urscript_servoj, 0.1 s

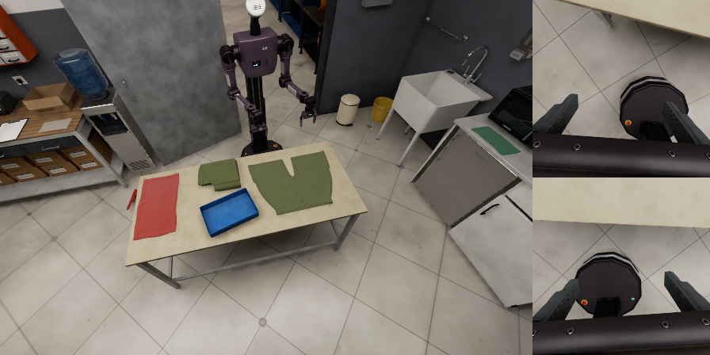R joints -4 1 -14 97 0 -93 13, 419 -140 122, 0 0 -100, 0 -100 0, 110. L joints -4 0 8 98 4 -94 -12, 424 285 127, 0 0 -100, 0 -100 0, 110. Torso joints 930. Base. Camera 1726 -502 1329, -59 18 -79, 34 94 -4
servoj([-0.0668, 0.0166, -0.2371, 1.6966, 0.0064, -1.6279, 0.2313]) # right
rq_move(0) # right
servoj([-0.0693, -0.0055, 0.1477, 1.7103, 0.0672, -1.6423, -0.2146]) # left
rq_move(0) # left
set_torso([0.930])
set_base([0.000, 0.000, 0.0000])

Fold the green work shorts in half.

servoj([-0.0658, 0.0168, -0.2383, 1.6955, 0.0066, -1.6290, 0.2322]) # right
servoj([-0.0683, -0.0059, 0.1491, 1.7095, 0.0668, -1.6425, -0.2157]) # left
set_base([0.031, -0.003, 0.0381])
